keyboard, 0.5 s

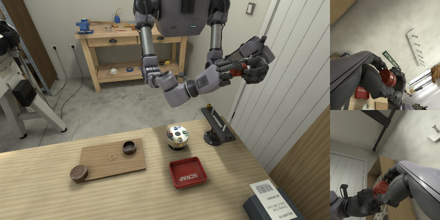R 242 253 513, 96 -3 27, 11 -86 -50, 36, tips 16 22 124, 23 73 125, 5 72 125, -12 43 55, -28 41 50. L 270 252 523, -96 -1 -27, -27 1 96, 50, tips 15 -14 124, 23 -79 125, 5 -79 125, -11 -40 66, -27 -38 59. Base. Camera 600, 1 65 76, 100 -2 0

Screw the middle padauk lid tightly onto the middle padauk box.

R> r1 s1 k54 l16 x15 L> s2 i53 q1 j16
